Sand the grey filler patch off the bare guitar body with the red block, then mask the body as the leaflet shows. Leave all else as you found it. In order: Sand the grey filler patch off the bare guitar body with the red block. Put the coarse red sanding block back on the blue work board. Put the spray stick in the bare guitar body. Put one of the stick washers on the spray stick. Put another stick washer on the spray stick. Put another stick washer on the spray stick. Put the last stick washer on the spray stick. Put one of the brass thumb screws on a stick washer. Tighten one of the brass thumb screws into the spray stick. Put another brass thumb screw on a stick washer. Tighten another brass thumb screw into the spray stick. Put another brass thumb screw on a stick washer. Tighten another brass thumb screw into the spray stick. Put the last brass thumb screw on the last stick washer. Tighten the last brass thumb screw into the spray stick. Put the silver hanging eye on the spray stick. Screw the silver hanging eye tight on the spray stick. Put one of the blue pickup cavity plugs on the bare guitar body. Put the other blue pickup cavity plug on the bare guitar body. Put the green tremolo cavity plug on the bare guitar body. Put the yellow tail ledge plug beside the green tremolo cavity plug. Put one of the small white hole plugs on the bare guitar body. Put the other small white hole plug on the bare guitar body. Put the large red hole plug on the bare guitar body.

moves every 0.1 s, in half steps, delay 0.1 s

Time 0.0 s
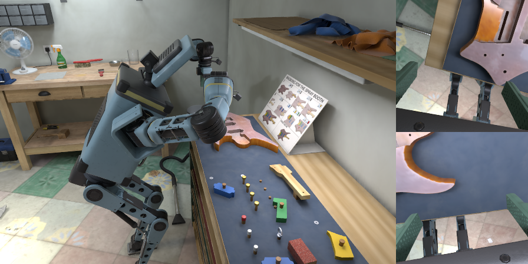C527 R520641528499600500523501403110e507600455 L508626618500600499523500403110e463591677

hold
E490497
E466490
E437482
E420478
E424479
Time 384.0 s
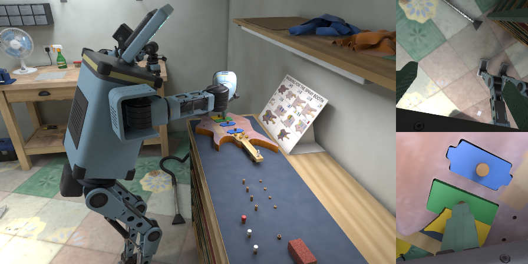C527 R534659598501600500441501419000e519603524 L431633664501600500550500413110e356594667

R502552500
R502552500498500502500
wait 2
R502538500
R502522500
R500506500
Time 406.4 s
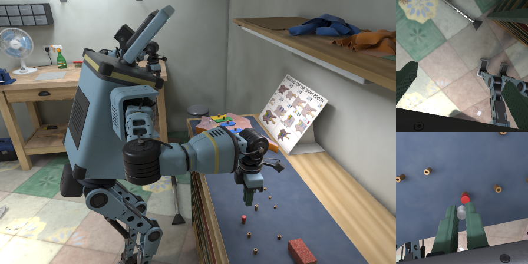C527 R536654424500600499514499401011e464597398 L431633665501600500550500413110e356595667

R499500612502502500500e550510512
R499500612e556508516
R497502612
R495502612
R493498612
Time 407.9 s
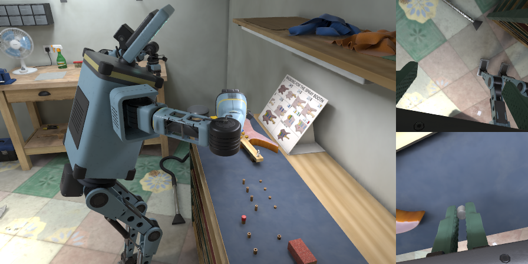C527 R530654515500600500512500401011e519601436 L431633665501600500550500413110e356594667

R479500610e543498604
R477500610e535496606
R475498610e527498608
R473498608502502500500e517500608
R473500608e509500608
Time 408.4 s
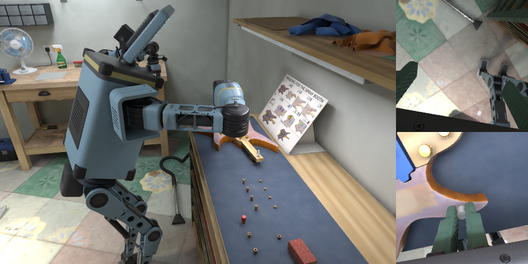C527 R524654544500600500511500401011e530601466 L431633665501600500550500413110e356594667

R473500608
R471502608
R469498608
R469500608
R469500608500502500500e471494604
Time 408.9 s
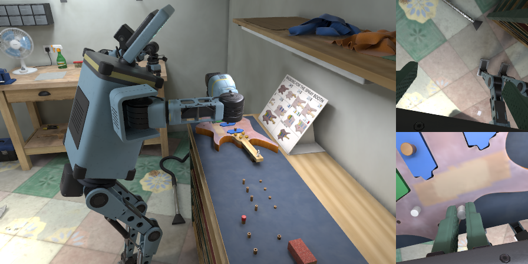C527 R517654574500600500511500401011e530602496 L431633665501600500550500413110e356594667

R467500604e463492602
R471502588e463498584
R479506570502500500500e467502566
R488512546
R492512528
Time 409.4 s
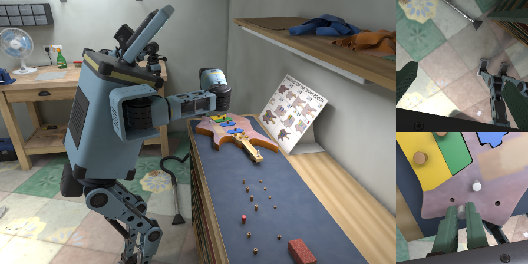C527 R510655596500600499510499400011e521601521 L431633665501600500550500413110e356594667

R496508512
hold
hold
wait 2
R504508500
R508516500
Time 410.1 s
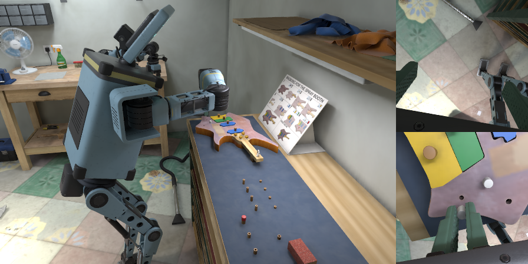C527 R509656600500600500510500400011e519602524 L431633665501600500550500413110e356594667

R506520500
R502520502
R500516502
R500512500
R500512500
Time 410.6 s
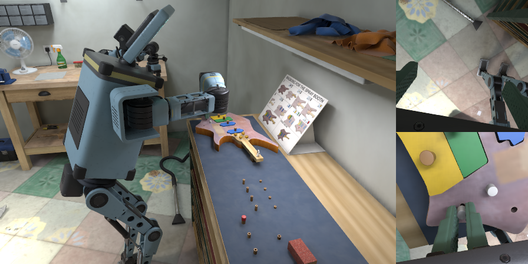C527 R510661600500600500510500400011e519605524 L431633665501600500550500413110e356594667

R500516500
R500518500
R500522500
R500526500
R500528500
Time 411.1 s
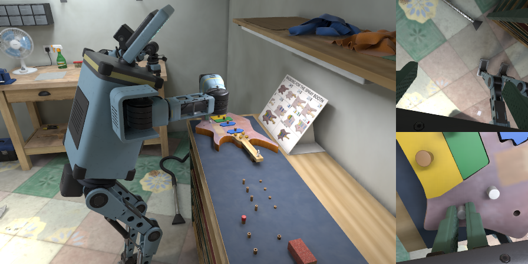C527 R510664600500600500510500400011e518606524 L431633665501600500550500413110e356594667

R500528500
R500534500
R500534500
hold
hold
R500520500
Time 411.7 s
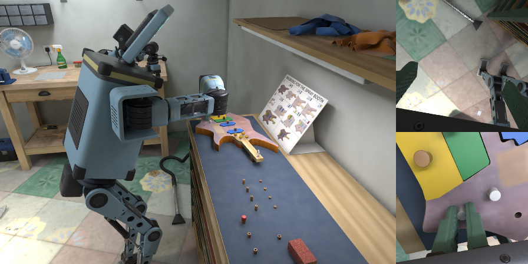C527 R510665600500600500510500400011e518607525 L431633664501600500550500413110e356594667

R500510500
R500502500
R500498500
R500496502
hold
hold
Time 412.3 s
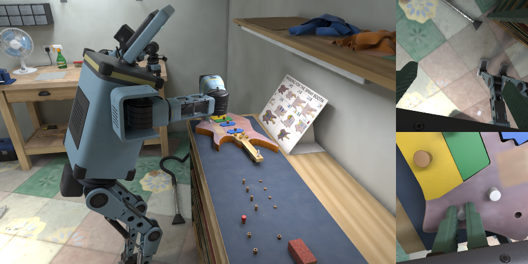C527 R510665600500600500510500400011e518607524 L431633665501600500550500413110e356594667

hold
R500500500
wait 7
R500500500500500500510
R500500500500500500509
hold
hold
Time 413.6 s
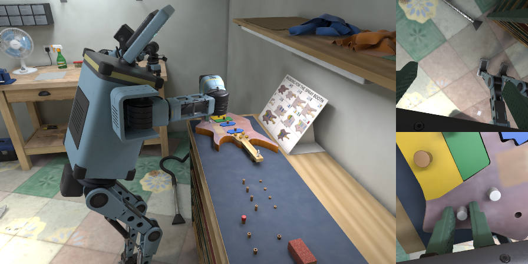C527 R510665600500600500510500400020e518607524 L431633665501600500550500413110e356594667

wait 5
R498502498
hold
hold
R500498500500500500506
R502478496
R504458488
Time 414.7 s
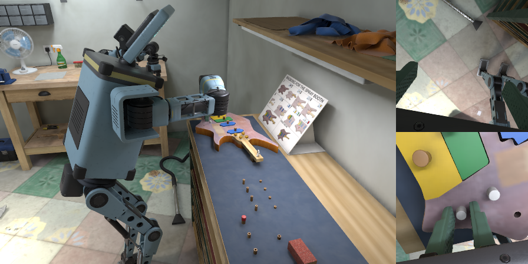C527 R510664600500600500510500400026e519607524 L431633665501600500550500413110e356594667

R516458454
R529472418
R535488400e543492404
R533498398500498500500e537494400
R533500398
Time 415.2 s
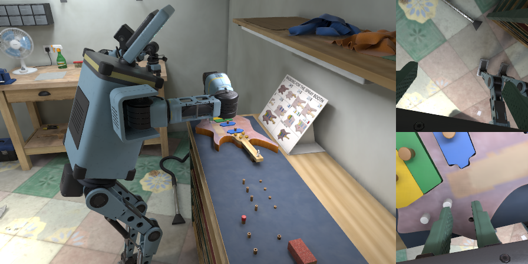C527 R515656585500600501510501400026e526604509 L431633665501600500550500413110e356594667

R531500396
R531500396
R529502396
R529500396498498502500e501494396
R527500396e493492396
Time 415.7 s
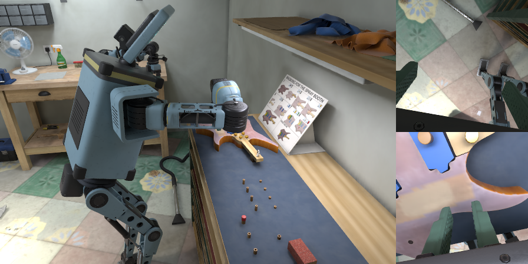C527 R523657554500600501511501401026e531604481 L431633665501600500550500413110e356594667

R525500396e485496396
R523500394e477496396
R523502394
R521500394500498500500
R519500394
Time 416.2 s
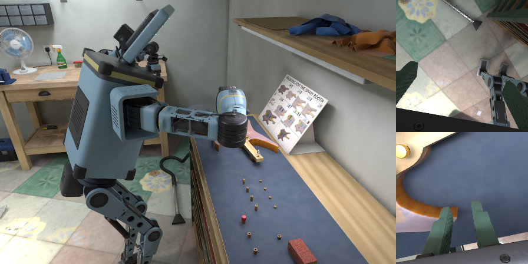C527 R530657525499600501512501401026e526603452 L431633665501600500550500413110e356594667

R517500394
R515502394498500500500
R515502392
R513500392
R511500392498498500500
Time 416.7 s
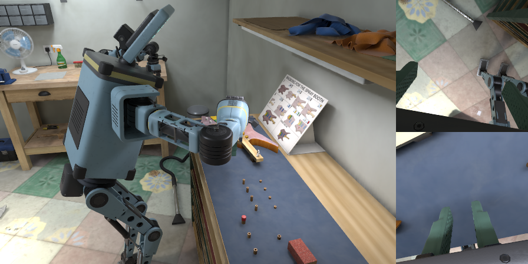C527 R533657499500600501512501401026e511602426 L431633665501600500550500413110e356594667

R509500392
R507500392
R505500392
R505500394e424494453
R503500394e426500461
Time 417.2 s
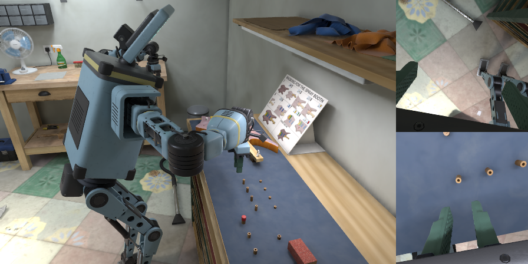C527 R535657470500600500513500401026e491599408 L431633665501600500550500413110e356594667

R499500392500498500500
R497500392
R495502392
R495504392
R495508396
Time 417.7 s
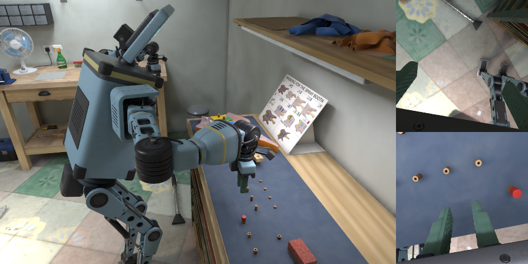C527 R534657438500600501514501401026e471597400 L431633665501600500550500413110e356594667

R495516414498498500500e460502492
R496526436
R498528464
R500524484
R500516496
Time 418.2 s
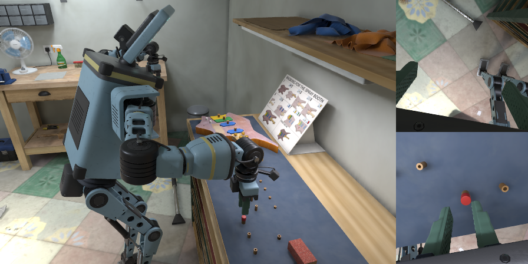C527 R533662421500600500515500401026e462597398 L431633665501600500550500413110e356595667

hold
hold
hold
R502508498
R504518494
R504524496
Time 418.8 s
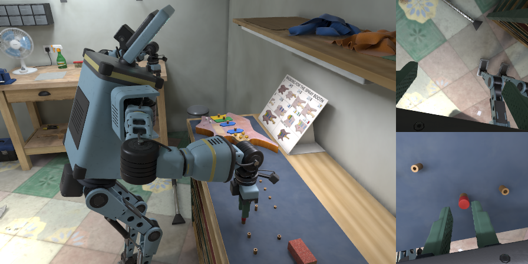C527 R533664420500600500515500401026e462597398 L431633665501600500550500413110e356594667

R502524498
R500520500
R500514500
hold
hold
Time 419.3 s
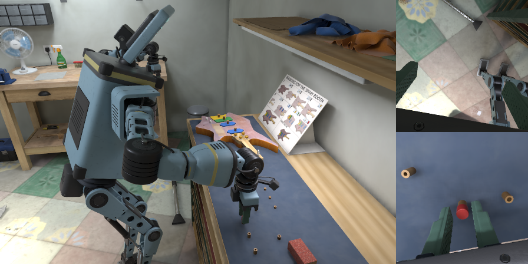C527 R534670420500600500515500401026e463597398 L431633665501600500550500413110e356594667

R500500500
hold
R500500500500500500474
hold
hold
hold
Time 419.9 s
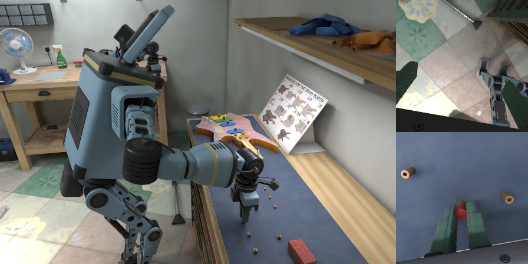C527 R534670420500600500515500401014e463597398 L431633665501600500550500413110e356594667

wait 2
R500476500
R500454506e492502498
R502444538e504504500
R505446574e528502506
R507466598e544500510
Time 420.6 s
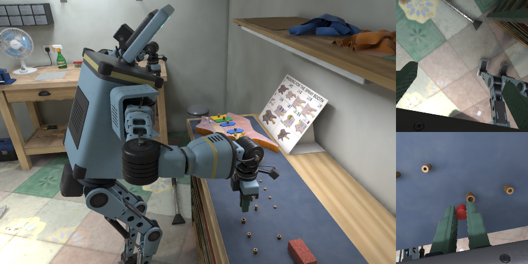C527 R534660425500600500515500401014e463597398 L431633665501600500550500413110e356594667

R507486610e556504514
R505496614502498500500e564510518
R503500614
R501500612502498500500
R497502614
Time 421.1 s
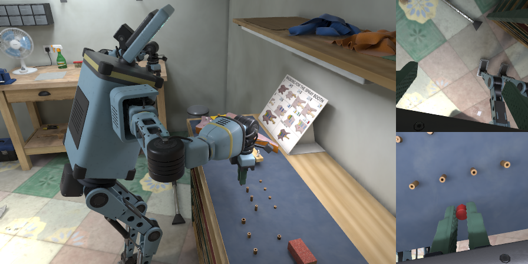C527 R536657455500600500516500401014e478598402 L431633665501600500550500413110e356594667

R495498614500498500500
R493498614
R491500612
R487500612502498500500
R483498612
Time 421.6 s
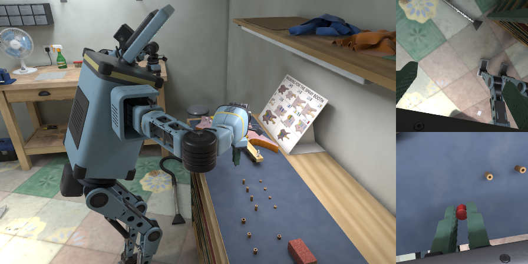C527 R535657482500600500517500401014e500600415 L431633665501600500550500413110e356594667

R483498614
R481500612500498500500e571504589
R477500610e565500594
R475498610502498500500e557502598
R473498610502498500500e549504600
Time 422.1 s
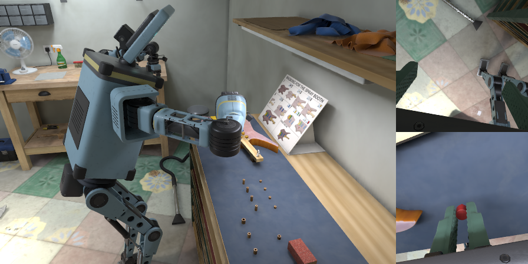C527 R530657512500600499519500402014e519602437 L431633665501600500550500413110e356594667

R471498610
R467498610
R465500608502498500500
R463498608
R461498606e509498612
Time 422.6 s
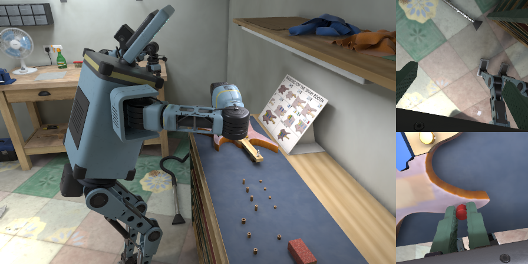C527 R521657545500600500520500402014e530604466 L431633665501600500550500413110e356594667

R459498606500498500500e501494612
R459498606e493498612
R457500602e485500606
R463500586502498500500e481500590
R471498570e481498570
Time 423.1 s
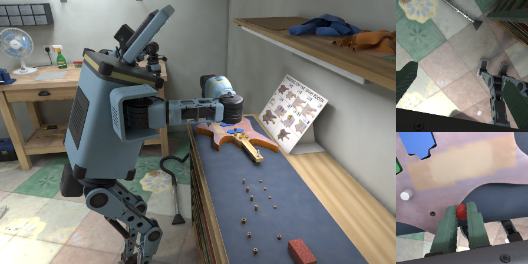C527 R511656570500600499521500402014e530604497 L431633665501600500550500413110e356594667

R480502548
R486500530
R494500514
hold
R500500500
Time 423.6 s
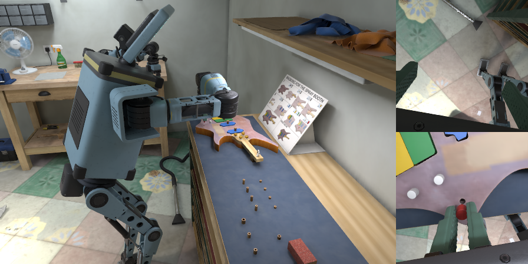C527 R506656582500600500522500402014e526603509 L431633665501600500550500413110e356594667

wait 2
R498506500
R498514500
R498520498498498500500
R500520498
R500516500500500500500
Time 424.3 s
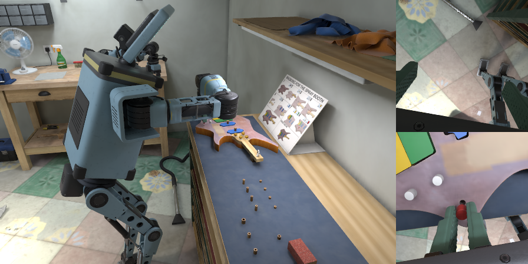C527 R506659582500600500523500403014e526605509 L431633665501600500550500413110e356594667

R500512500
R500512500
R500516500
R500520500
R500522500
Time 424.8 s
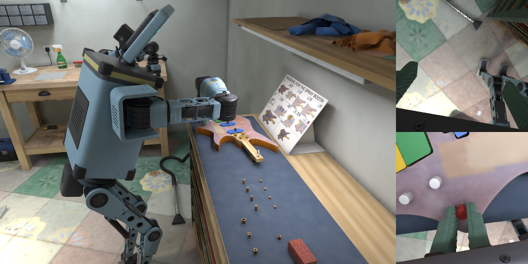C527 R506662582500600500523500403014e526607509 L431633665501600500550500413110e356594667

R500526500
R502530500
R502532500
R502534500
R502534500
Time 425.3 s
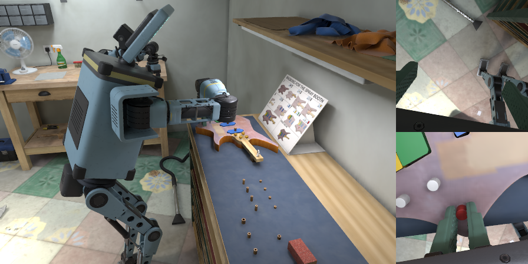C527 R506664582500600500523500403014e526608509 L431633664501600500550500413110e356594667

hold
hold
R502520500
R500508500
R500502500
R500498500
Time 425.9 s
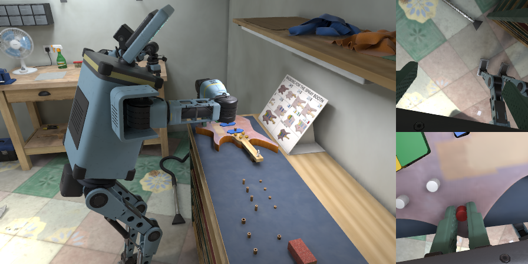C527 R506665582500600500523500403014e526609509 L431633665501600500550500413110e356594667

R502496500
hold
hold
R500500500
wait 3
R500500500500500500510
R500500500500500500508
